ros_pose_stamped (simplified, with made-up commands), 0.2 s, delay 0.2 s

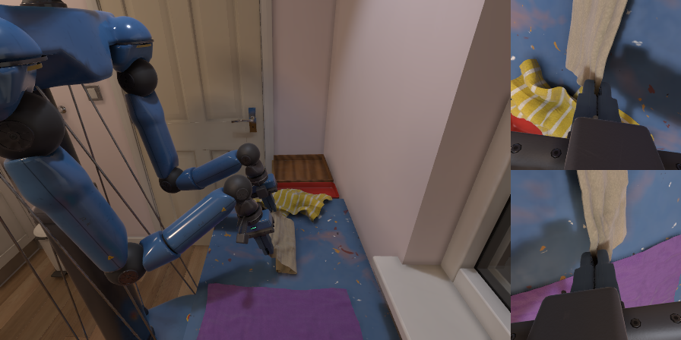R 470 -34 915, 33 -1 -94, 94 -2 33, 6. L 481 157 921, 32 0 -95, -95 0 -32, 6. Base. Camera 494 -612 1504, -7 87 -48, 100 6 -5
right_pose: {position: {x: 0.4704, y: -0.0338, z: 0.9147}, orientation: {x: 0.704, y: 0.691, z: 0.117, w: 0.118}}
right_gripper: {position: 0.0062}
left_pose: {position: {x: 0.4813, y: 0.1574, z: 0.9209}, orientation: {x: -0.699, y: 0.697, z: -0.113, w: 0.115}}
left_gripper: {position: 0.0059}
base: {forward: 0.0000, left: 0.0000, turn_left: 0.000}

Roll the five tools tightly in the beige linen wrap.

right_pose: {position: {x: 0.4583, y: -0.0344, z: 0.8929}, orientation: {x: 0.703, y: 0.690, z: 0.122, w: 0.124}}
right_gripper: {position: 0.0054}
left_pose: {position: {x: 0.4705, y: 0.1573, z: 0.9028}, orientation: {x: -0.698, y: 0.696, z: -0.119, w: 0.120}}
left_gripper: {position: 0.0052}
base: {forward: 0.0001, left: 0.0000, turn_left: 0.000}
